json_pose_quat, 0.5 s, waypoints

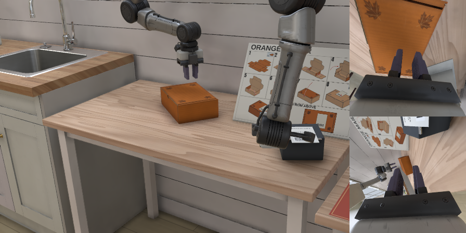R 7 -442 906, 59 73 -34, -22 -27 -94, 24. L 125 125 918, 0 0 -100, 96 -27 0, 24. Base. Camera -784 -1266 1395, 47 80 -36, 85 -53 -6
{"right": {"position": [0.007, -0.442, 0.906], "rotation": [0.540, -0.773, 0.274, -0.189], "gripper": 0.024}, "left": {"position": [0.125, 0.125, 0.918], "rotation": [0.000, 0.796, 0.605, 0.000], "gripper": 0.024}, "base": [0.000, 0.000, 0.000]}

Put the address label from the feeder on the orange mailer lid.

{"right": {"position": [0.007, -0.442, 0.905]}, "left": {"position": [0.126, 0.126, 0.918], "rotation": [0.001, 0.795, 0.607, 0.001]}, "base": [0.040, -0.101, 0.000]}
